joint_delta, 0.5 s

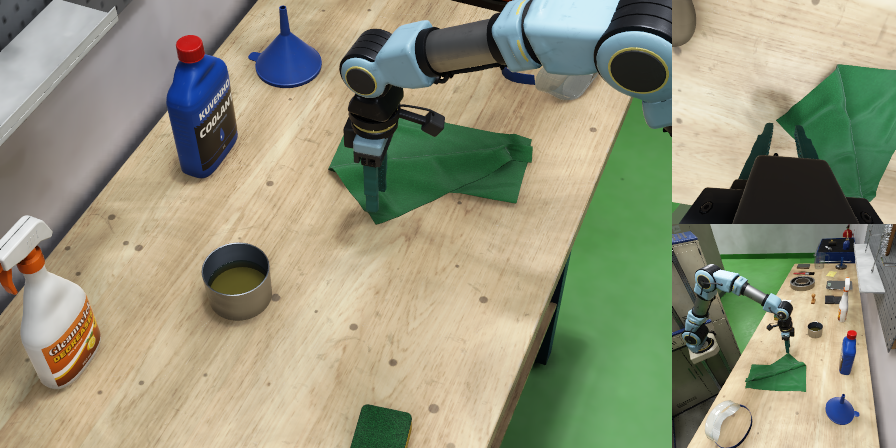R joints 37 29 -9 91 5 61 -10, 572 -509 57, 0 1 -100, -61 -80 -1, 31. Torso joints 591. Camera 929 448 1164, -19 -63 -75, -94 34 -4

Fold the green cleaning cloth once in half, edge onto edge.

R522522496529509449489495
